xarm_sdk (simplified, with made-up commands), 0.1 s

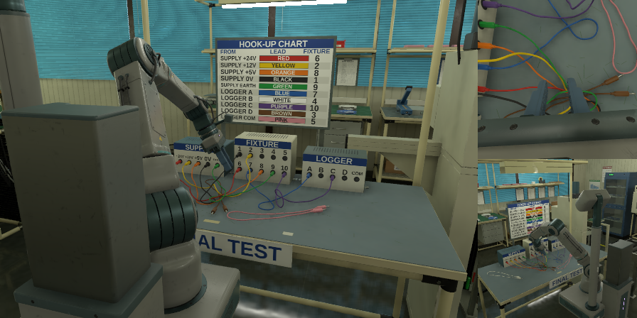R 585 30 113, 8 -48 -87, -99 -14 -1, 28. Base. Camera -499 -311 466, 93 26 -28, 27 -96 0
arm.set_servo_cartesian([585.4, 30.3, 113.5, -179.5, -29.3, -82.1])
arm.set_gripper_position(218)
base.move(0.0, 0.0, 0.0)

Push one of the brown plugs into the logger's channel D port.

arm.set_servo_cartesian([556.1, 25.2, 104.3, -180.2, -29.7, -99.8])
